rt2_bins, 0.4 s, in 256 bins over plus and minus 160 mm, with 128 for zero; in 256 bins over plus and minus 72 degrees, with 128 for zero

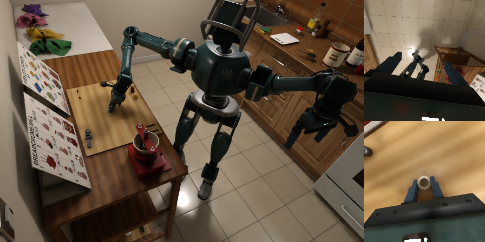R 343 -478 40, 27 -31 -91, -76 -66 0, 30. L 438 432 433, 0 1 -100, 72 -69 0, 110. Base. Camera 1095 266 989, -66 -27 -71, -47 88 10

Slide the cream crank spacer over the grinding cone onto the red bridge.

0 149 163 172 128 128 131 255 128 128 128 128 128 128 0 128 128 128
